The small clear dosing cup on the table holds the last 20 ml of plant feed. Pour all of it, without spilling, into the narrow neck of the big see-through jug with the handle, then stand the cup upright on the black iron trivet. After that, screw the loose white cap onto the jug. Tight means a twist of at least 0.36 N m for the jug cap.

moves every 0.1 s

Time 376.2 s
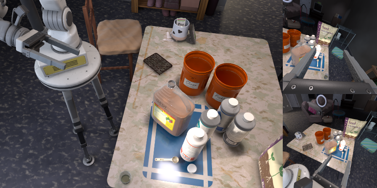C554 R449617366592526472479472406080e409554454

hold
R500502500
R500507500e500507500
R500513500e500514501
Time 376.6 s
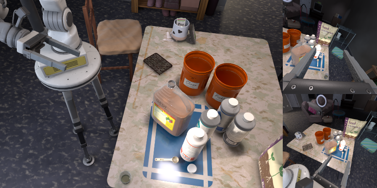C554 R449619366592526472479472406080e409555453

R500519500e500520500
R500524500e500521498
R500527500e499522497
R500524500e500522499
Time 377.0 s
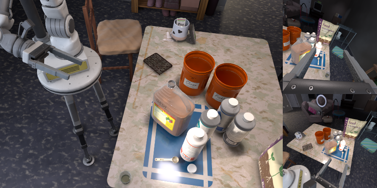C554 R449629366592526472479472406080e408564453

R500523500e500522499
R499522500e500522500
R500522500e500521500
R501519500e500521501
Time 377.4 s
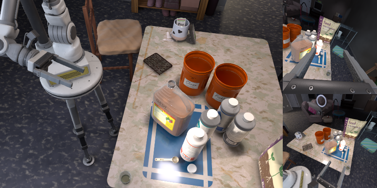C554 R449638366592526472479472406080e408573452

R500519500e500521501
R500521500e500521500
R500522500e500521500
R500521500e500521500
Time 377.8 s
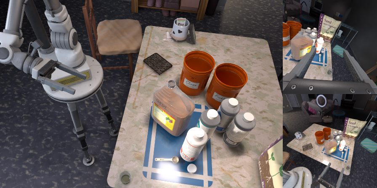C554 R449647366592526472479472406080e408582452

R500520500e500521501
R500518500e500521502
R500515500e501521504
R500509500e501514504
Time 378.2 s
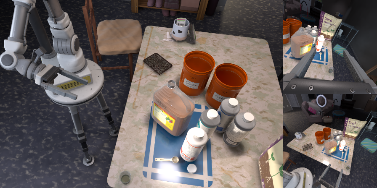C554 R449654366592526472479472406080e408591453

R500503500
hold
hold
hold
hold
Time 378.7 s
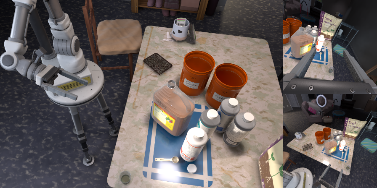C554 R449654366592526472479472406080e409592454

R501504498501500501500
R502509496502500502500
R505520490504501504500
R508532484506502506500
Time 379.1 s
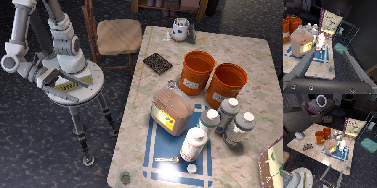C554 R450658364591530472479474406080e408592451

R512545478509503508500
R514553474510503509500
R516556472509503508500
R516556471509504506500
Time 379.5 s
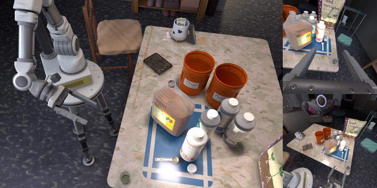C554 R456679354586543474479484404080e409595434

R516555471508505504500e502518450
R517555471506504503500e502522450
R517556471505504503500e504526449
R517555471505505502500
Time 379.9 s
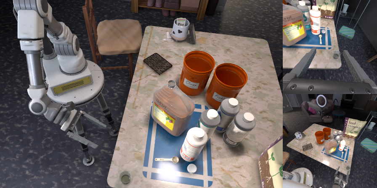C554 R464702342582550474474493404080e410604413

R518555471504505501500
R517554470503505500500
R517554471503505500500
R516552472502505500500
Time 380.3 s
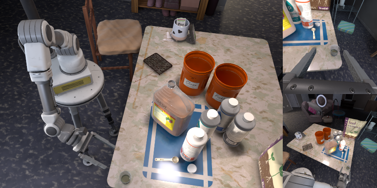C554 R471725330580552472468498405080e414619394

R515546476501504500500
R512536480501504500500
R508523487501503500500
R505513493e500511493
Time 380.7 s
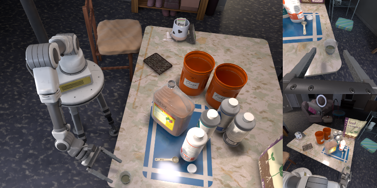C554 R476741322579553469463500407080e418633383

hold
hold
R500499499
hold
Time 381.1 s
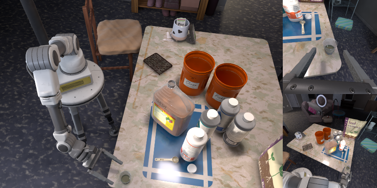C554 R477742321579553469463500407080e417634383

hold
R502502499
R505505498
R512510496
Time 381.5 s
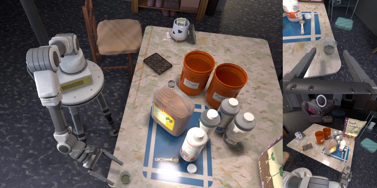C554 R478743320579553468463500407080e418635382

R517515494
R519517492
R518517492
R515513493
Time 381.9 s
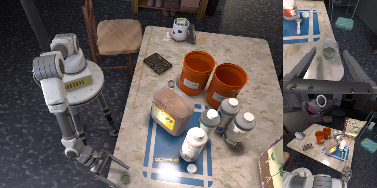C554 R485749318579553469463500407080e422642379

R511510495
R506506497
R504503498
hold
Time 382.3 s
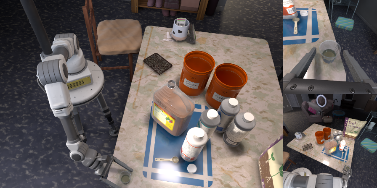C554 R488752316579553469463500407080e424645377

hold
R500500500500500500497
hold
R500500500500500500497
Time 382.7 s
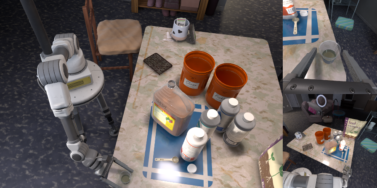C554 R489752316579553469463500407077e424645377

hold
R500500500500500500497
hold
R500500500500500500497
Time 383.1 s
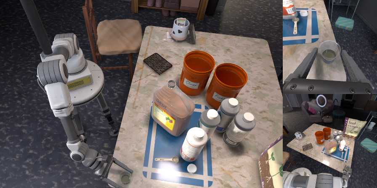C554 R489752316579553469463500407071e424645377

hold
R500500500500500500497
hold
R500500500500500500497
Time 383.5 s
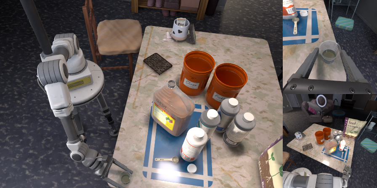C554 R489752316579553469463500407065e424645377

hold
R500500500500500500497
hold
R500500500500500500497
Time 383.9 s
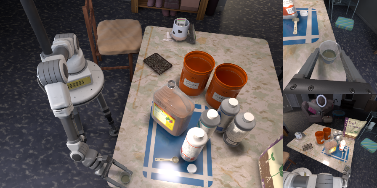C554 R489752316579553469463500407059e424645377

hold
R500500500500500500497
hold
R500500500500500500497
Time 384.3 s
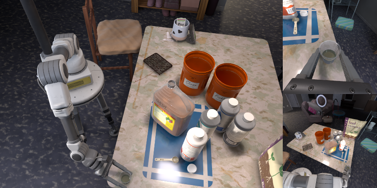C554 R489752316579553469463500407053e424645377

hold
R500500500500500500497
hold
R500501500500500500497
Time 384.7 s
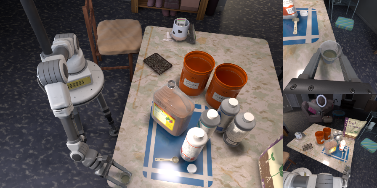C554 R489752316579553469463500407047e424645377

hold
R500500500
R499499500
R500495500
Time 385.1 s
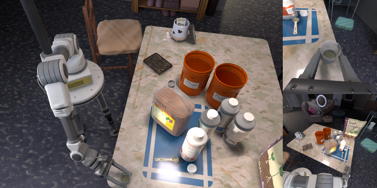C554 R489752316579553469463500407046e424645377

R500487501
R502479503
R505471509500498500500
R509467517500496500500
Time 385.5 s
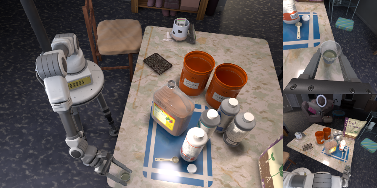C554 R489744317579553469464500407046e424638381

R513464526500493500500
R517464532500492500500
R519464537500491500500
R520465540500490500500
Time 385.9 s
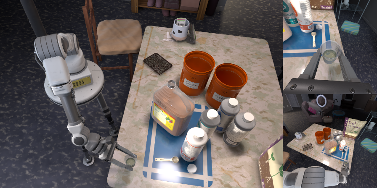C554 R496729330582553478474500404046e425625390

R519465540500490500500
R520465540500490500500
R519465540501491500500
R519466540501491500500
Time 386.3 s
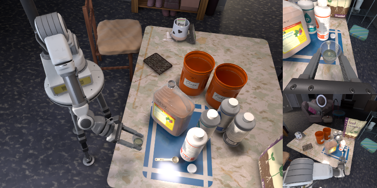C554 R503714347584553489487500401046e426614402

R519465541500491500500
R519465541500491500500e497479529
R518466541500491499500
R518466541500491499500
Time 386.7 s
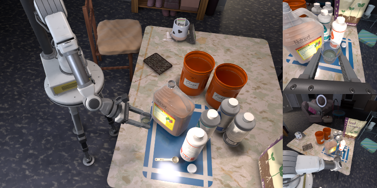C554 R511700364585553499499500400046e426604415

R518467541500491500500
R518467541500491501500
R516471536499492502500
R514476531498494504500
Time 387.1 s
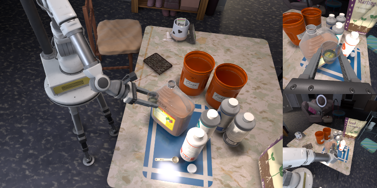C554 R518687381583554509512499401046e425598428

R511484523496496508500
R508491515493497511500
R506497507491498513500
R504500504490499515500
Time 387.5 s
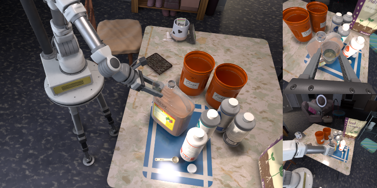C554 R521682388574567507517492402046e424595437

R503500502490500516500
R503500501490500515500
R503500501491500513500
R502501501493501510500
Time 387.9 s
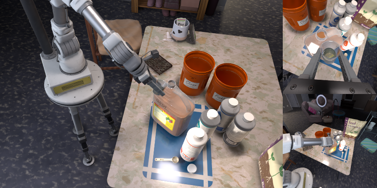C554 R523682389559581497520482404046e427595441

R501500501496501507500
R500500500498500504500
hold
hold
